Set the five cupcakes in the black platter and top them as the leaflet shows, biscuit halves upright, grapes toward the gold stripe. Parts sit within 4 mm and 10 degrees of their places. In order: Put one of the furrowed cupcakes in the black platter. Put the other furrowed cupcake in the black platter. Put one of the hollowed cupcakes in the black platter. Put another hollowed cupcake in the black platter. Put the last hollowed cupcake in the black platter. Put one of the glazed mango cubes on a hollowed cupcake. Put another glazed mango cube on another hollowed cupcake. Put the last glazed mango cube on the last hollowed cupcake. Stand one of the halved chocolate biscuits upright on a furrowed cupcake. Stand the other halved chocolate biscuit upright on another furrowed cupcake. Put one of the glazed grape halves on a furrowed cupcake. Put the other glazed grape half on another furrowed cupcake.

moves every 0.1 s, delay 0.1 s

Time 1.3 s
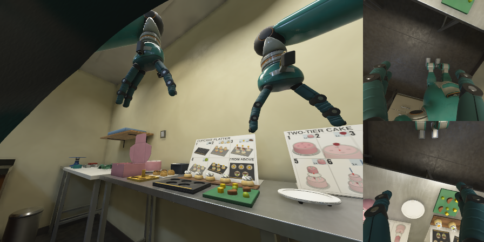C484 R557482314500600500408500540126t500425646i512574647m488574647e600436255 L471464318500600499593500462126t500575645i512426647m488426647e403433310 E522484

hold
R500497500e501502502 L500498500
R500491500e503507506 L500492499e503502508
R499484500501500500500e504506508 L500484499e505501512
R500478500e502501508 L500478500e506495511
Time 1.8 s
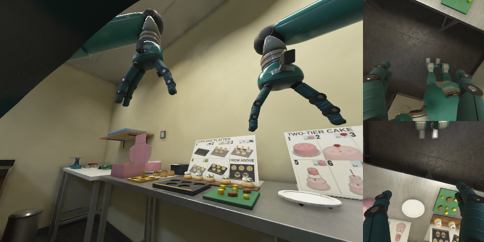C484 R556481314500600501408500540126t500425646i512574647m488574647e601441257 L471463317500600500593500462126t500575645i512426647m488426647e405436312 E522484

R500472499e499495507 L500473499501500499500e506489508
R499471499e497490505 L500472498e505486505
R499473499501500499500e496486503 L499474498e504482501
R500477499e496486501 L499477499e502479498
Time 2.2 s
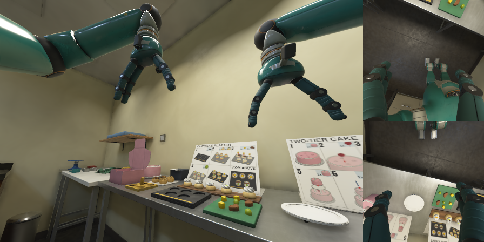C484 R556479312500600502408500540126t500425646i512574647m488574647e599448258 L470461315501600501593500462126t500575645i512426647m488426647e406440313 E522484

R500478499e496484499 L500478499e500478496
R500479500e495483498 L500479499501500500500e500478495
R500479500e495485498 L500480500e500479495
R499480499e494486498 L500480500e500480495
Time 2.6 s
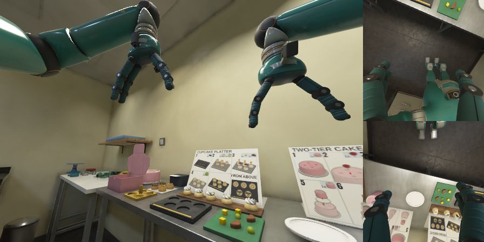C484 R555480310501600502408500540126t500425646i512574647m488574647e597453256 L469463314501600502593500462126t500575645i512426647m488426647e406443309 E522484

R499481500e493485497 L500481500e499480494
R500483501e492487497 L500483500e500481493
R501486501e491492497 L501486501499500500500e500484494
R501493502499500501500e490494496 L501492503e499484492
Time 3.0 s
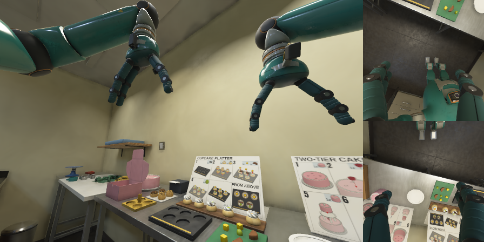C484 R555484310501600502408500540126t500425646i512574647m488574647e593458254 L469466313501600501593500462126t500575645i512426647m488426647e406445306 E522484

R501501503499500501500e492501498 L502499504499500501500e499489494
R501507502e497508502 L501504503498500501500
R501506501499500500500
L500498500
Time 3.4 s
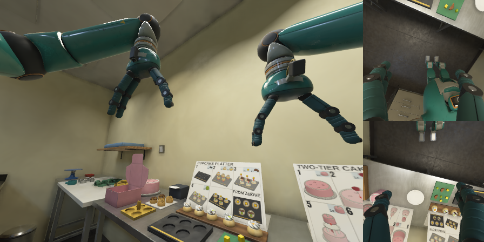C484 R555491310500600500408500540126t500425646i512574647m488574647e591464253 L470472314499600498593500462126t500575645i512426647m488426647e405448304 E522484

hold
E500581
hold
hold
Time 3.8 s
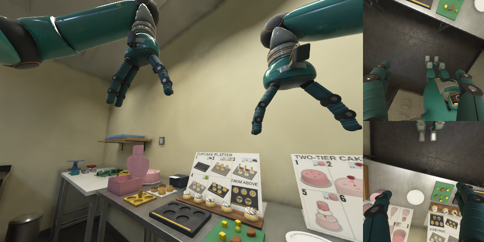C495 R555485308500600500408500540126t500425646i512574647m488574647e591460251 L470467311500600499593500462126t500575645i512426647m488426647e405444302 E522495

hold
hold
hold
R507509499500505500500t500501500i500499500m500499500e508498493 L500499500
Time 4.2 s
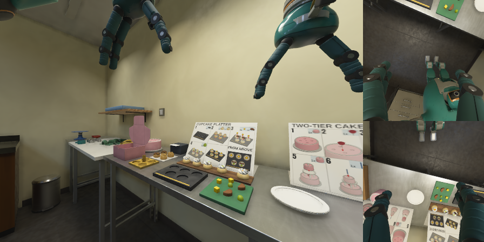C500 R555483307500600500408500540126t500425646i512574647m488574647e591457250 L470465311500600499593500462126t500575645i512426647m488426647e405442302 E522500

R515521497500511500500t500510500i500490500m500490500e516496486
R522531495500518500500t500512500i500488500m500488500e521495480
R525536494500523500500t500511499i500489499m500489499e522500479
R526540494500526501500t500508499i500490499m500490499e521510481
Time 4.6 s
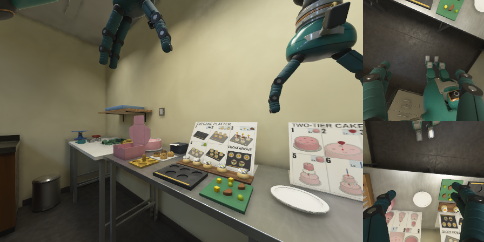C500 R563496305500600500421500561108t500437646i512561647m488561647e598456243 L470465311500600499593500462126t500575645i512426647m488426647e405442302 E522500

R527542495500528501500t500506500i500489500m500489500e520517483
R528541495500529500500t500506500i500488500m500488500e518517484
R528543494500528500500t500506500i500488500m500488500
R529539494500526500500t500507500i500488500m500488500
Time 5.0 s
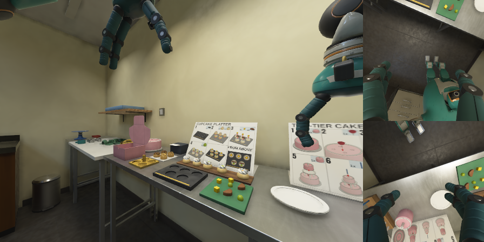C500 R577516302500600500457500590083t500446646i512546646m488546646e606464236 L470465311500600499593500462126t500575645i512426647m488426647e405442302 E522500

R529534494500524500500t500508500i500495500m500495500
R527527494500519500500t500509500i500495500m500495500
R522519495500513500500t500509500i500496500m500496500
R513509497501507500500t500509500
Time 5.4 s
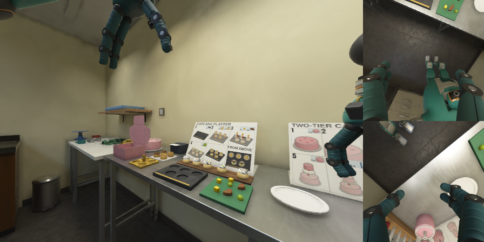C500 R586526300500600500480500598069t500455646i512540647m488540647e611470230 L470465311500600499593500462126t500575645i512426647m488426647e405442302 E522500

Rt500505500i500493500m500493500
R500499500t500502500i500499500m500499500
Rt500508499i500494499m500494499
Rt500501500i500502500m500502500
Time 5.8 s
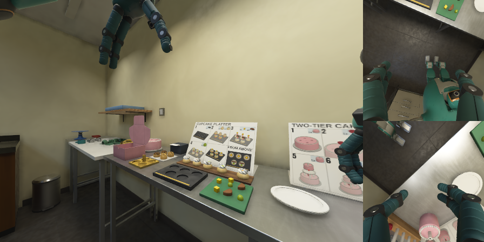C500 R588527300500600501482499598058t500461645i512536646m488536646e612470229 L470465311500600499593500462126t500575645i512426647m488426647e405442302 E522500

B501501500
B502504499
Rt500499500 B504507499
B506509499
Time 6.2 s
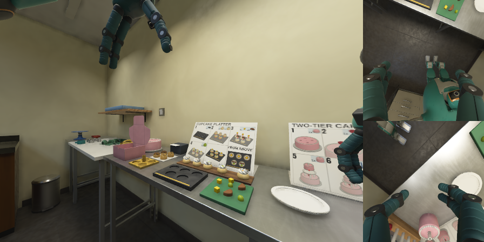C500 R588527300500600501482499598060t500461646i512538647m488538647e611470229 L470465311500600499593500462126t500575645i512426647m488426647e405442302 E522500

B508511499
B509514498
B510517497
B512519497
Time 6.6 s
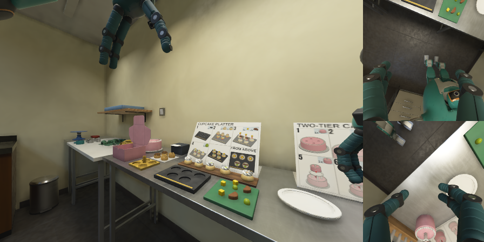C500 R588527300500600501482499598060t500461646i512538647m488538647e612470228 L470465311500600499593500462126t500575645i512426647m488426647e406442301 E522500

B514521497
B515524497
B517526497
B518528496
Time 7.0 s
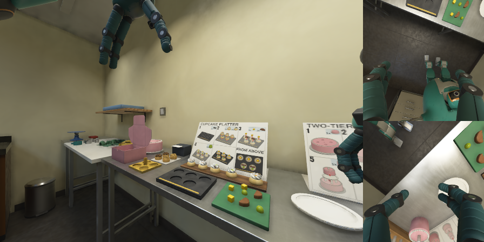C500 R588527300500600501482499598060t500461646i512538647m488538647e613470228 L470465311500600499593500462126t500575645i512426647m488426647e406442300 E522500

B519529496
B520531496
B521533496
B522535495
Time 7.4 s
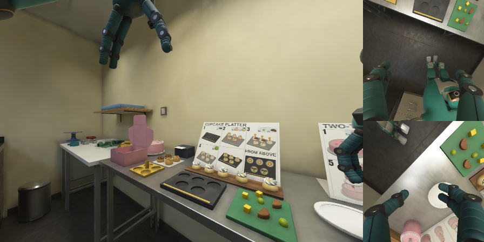C500 R588527300500600501482499598060t500461646i512538647m488538647e611470229 L470465311500600499593500462126t500575645i512426647m488426647e405442302 E522500

B523536495
B524537495
B524537495
B525538494
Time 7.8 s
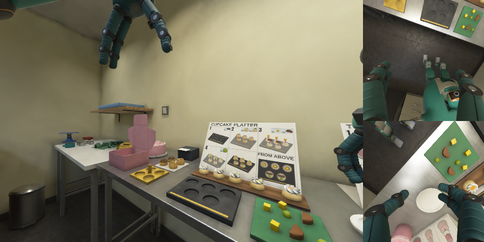C500 R588527300500600501482499598060t500461646i512538647m488538647e612470229 L470465311500600499593500462126t500575645i512426647m488426647e405442302 E522500

B525539494
B526540494
B526540495
B526540495
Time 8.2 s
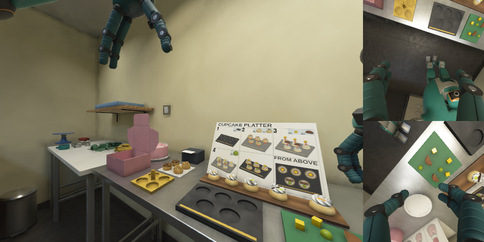C500 R588527300500600501482499598060t500461646i512538647m488538647e613470227 L470465311500600499593500462126t500575645i512426647m488426647e407442299 E522500

B525540495
B525540494
B525540494
B525539494
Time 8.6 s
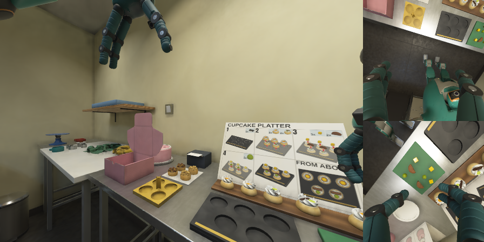C500 R588527300500600501482499598060t500461646i512538647m488538647e612470229 L470465311500600499593500462126t500575645i512426647m488426647e405442302 E522500

B525538495
B524537495
B523536495
B523535495
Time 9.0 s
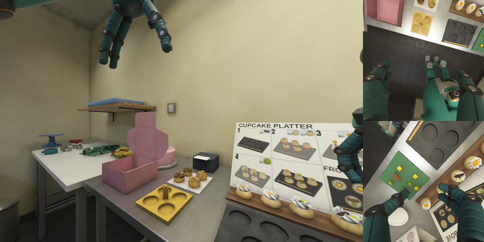C500 R588527300500600500482499598060t500461646i512538647m488538647e612470229 L470465311500600499593500462126t500575645i512426647m488426647e405442302 E522500

B522534496
B520532496
B519530496
B518528496
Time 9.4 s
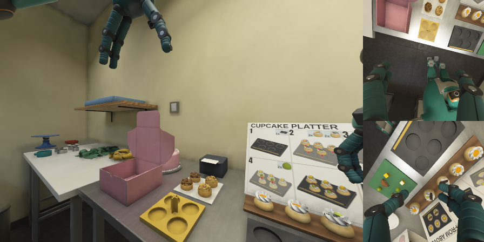C500 R588527300500600501482499598060t500461646i512538647m488538647e613470228 L470465311500600499593500462126t500575645i512426647m488426647e406442300 E522500

B517526496
B516524496
B515523497
B513520497
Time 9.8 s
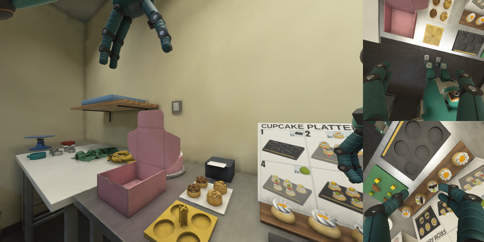C500 R588527300500600500482499598060t500461646i512538647m488538647e612470229 L470465311500600499593500462126t500575645i512426647m488426647e405442302 E522500

B511518498
B509515498
B508513498
B507510498
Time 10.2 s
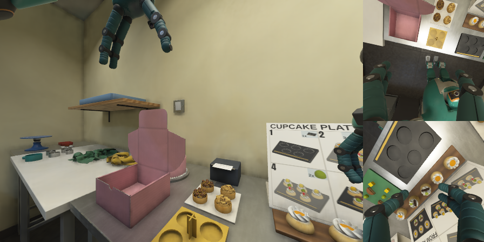C500 R588527300500600500482499598060t500461646i512538647m488538647e612470229 L470465311500600499593500462126t500575645i512426647m488426647e405442302 E522500

B505507499
B503505500
hold
hold
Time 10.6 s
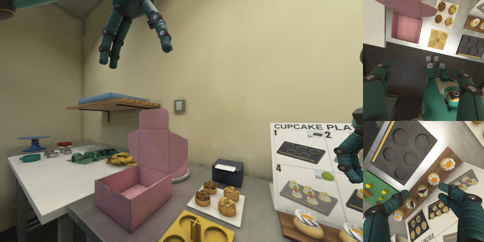C500 R588527300500600500482499598060t500461646i512538647m488538647e612470229 L470465311500600499593500462126t500575645i512426647m488426647e405442302 E522500

hold
hold
hold
hold
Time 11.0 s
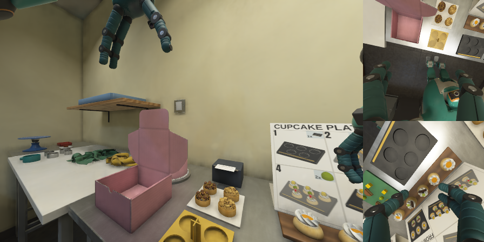C500 R588527300500600501482499598060t500461646i512538647m488538647e612470229 L470465311500600499593500462126t500575645i512426647m488426647e405442302 E522500

hold
hold
E495502
E477509
E447521
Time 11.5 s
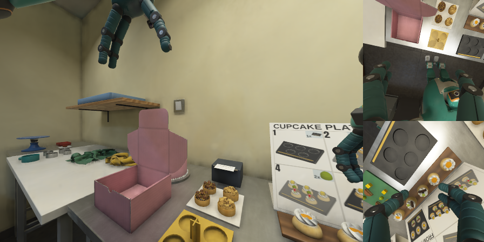C501 R584527304500600501477499597060t500461646i512538647m488538647e611470235 L466464309500600499594500467126t500575645i512426647m488426647e402441297 E519501

E413534
E384545
E365553
E358556
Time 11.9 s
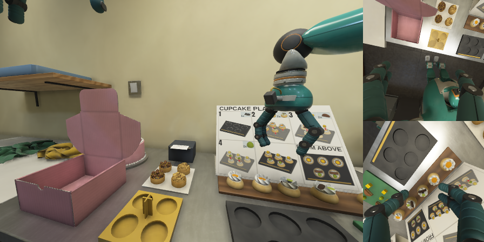C512 R537522337499600500434499575060t500461646i512538647m488538647e594465288 L430460286500600499599500515126t500575645i512426647m488426647e379437245 E491512

E364553
E383546
E413534
hold
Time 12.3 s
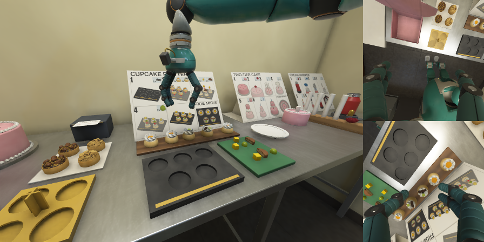C522 R484518344499600500408499538060t500461646i512538647m488538647e556461326 L410456252501600499582500557126t500575645i512426647m488426647e383432193 E465522

hold
hold
hold
hold
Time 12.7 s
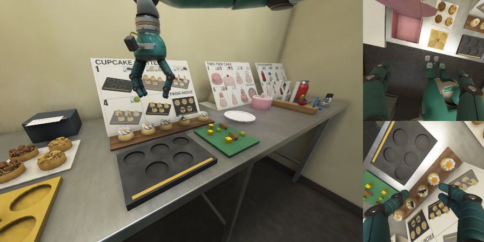C524 R475517343499600500405499531060t500461646i512538647m488538647e548460331 L409455245501600499578500563126t500575645i512426647m488426647e386432184 E461524

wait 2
R507506508500507500500
R516512517500515500500
R523516526500523500500
R527518531500529500500
